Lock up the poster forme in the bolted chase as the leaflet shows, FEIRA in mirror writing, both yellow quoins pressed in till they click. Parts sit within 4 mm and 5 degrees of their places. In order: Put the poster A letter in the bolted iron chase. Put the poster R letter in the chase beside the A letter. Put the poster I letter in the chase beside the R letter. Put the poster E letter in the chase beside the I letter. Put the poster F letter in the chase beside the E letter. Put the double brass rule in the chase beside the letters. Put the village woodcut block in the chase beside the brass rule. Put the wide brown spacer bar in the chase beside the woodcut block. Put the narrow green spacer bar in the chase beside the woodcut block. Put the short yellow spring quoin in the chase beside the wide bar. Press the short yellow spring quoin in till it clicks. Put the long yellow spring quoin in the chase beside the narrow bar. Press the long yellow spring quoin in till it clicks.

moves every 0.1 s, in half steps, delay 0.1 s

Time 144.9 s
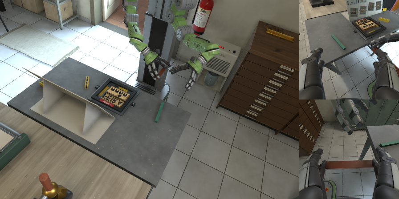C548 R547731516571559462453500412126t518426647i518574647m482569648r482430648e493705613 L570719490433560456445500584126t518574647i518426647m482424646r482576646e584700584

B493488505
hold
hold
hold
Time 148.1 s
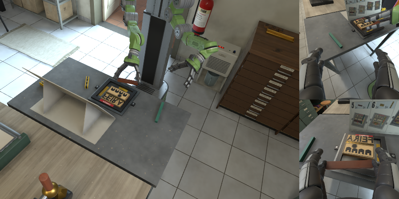C548 R493730488483559421404507526126t518426647i518574647m482569648r482430648e491703614 L570720494434560456444500583126t518574647i518426647m482424646r482576646e582700591

R463496479500530500500
R473496486500522500500
R485498497
R494496501499504502500
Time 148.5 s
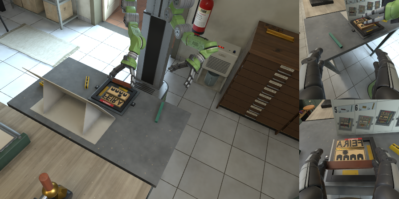C548 R485730483468559426410507544126t518426647i518574647m482569648r482430648e493700606 L570720494434560456444500583126t518574647i518426647m482424646r482576646e582700591

R499498504
hold
hold
hold
R498518499501502498500
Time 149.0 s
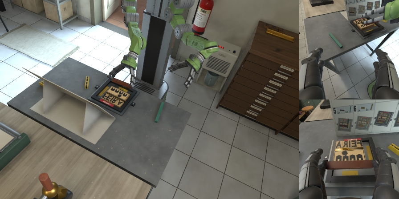C548 R485730484467559426411507545126t518426647i518574647m482569648r482430648e493700606 L570720494434560456444500583126t518574647i518426647m482424646r482576646e582700591

R497538498
R497546500
R499544502
R500534503
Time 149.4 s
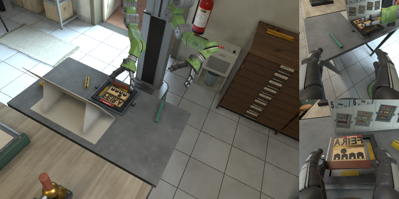C548 R485737483467560427411507546126t518426647i518574647m482569648r482430648e493701605 L570720494434560456444500583126t518574647i518426647m482424646r482576646e582700591

R500522503
R500512497
R501506491
R502502494
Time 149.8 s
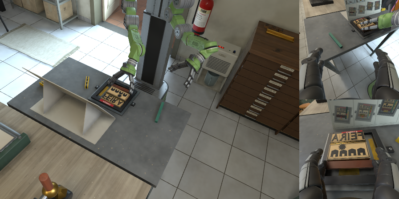C548 R485743483467560427411507546126t518426647i518574647m482569648r482430648e493703605 L570720494434560456444500583126t518574647i518426647m482424646r482576646e582700591

R500502500
hold
hold
Rm500505499r500495499
Rm500504500r500497500
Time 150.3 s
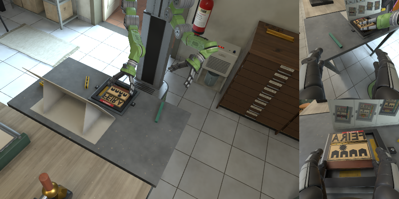C548 R485743481467560427411507546126t518426647i518574647m482569648r482430648e493703604 L570720494434560456444500583126t518574647i518426647m482424646r482576646e582700591

hold
R499498502m500504499r500496499
Rm500502499r500497499
Rr500499499
Rr500500499
Rm500501499r500499499
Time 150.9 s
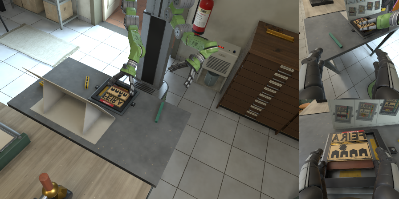C548 R485743481467560427411507546126t518426647i518574647m482575647r482425647e493703604 L570720494434560456444500583126t518574647i518426647m482424646r482576646e582700591

hold
Rr500499499
hold
Rm500501500
R500496503 L497500500500498500500t500497500i500503500m500504501r500495501
R500482503e501496498 L490504490501492498500t500491500i500509500m500510501r500490501e494514501
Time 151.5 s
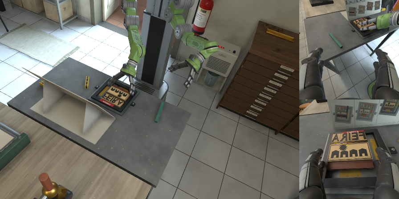C548 R485743481467560427411507546126t518426647i518574647m482576646r482425646e493703604 L570720494434560456444500583126t518574647i518426647m482424646r482576646e582700591

R497466505e498490499 L481510479502482497500t500489499i500511499m500513500r500487500
R486454512500498500500 L468518465503472495500t500490499i500510499m500510499r500489499
R471448524502494501500 L459524454505462493500t500492499i500511499m500510499r500490499
R448454542502490501500 L450532442506452492500t500494500i500512500m500511500r500489500
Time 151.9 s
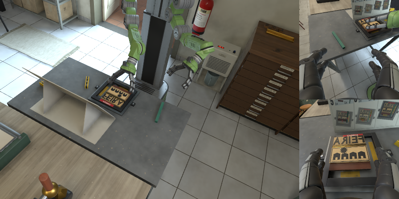C548 R485737482468560426411507545126t518426647i518574647m482576646r482424646e493701605 L566722489440562450435499576108t518563647i518438647m482438647r482562647e580702592

R428460557500486503500 L443538435507446493500t500495500i500513500m500512500r500488500
R418470567500482503500 L445536436506448495500t500494500i500513500m500512500r500487500
R414476569502480501500 L452532444505452493500t500493500i500513500m500512500r500488500
R411480570502480501500 L462524456503462495500t500492500i500513500m500512500r500488500
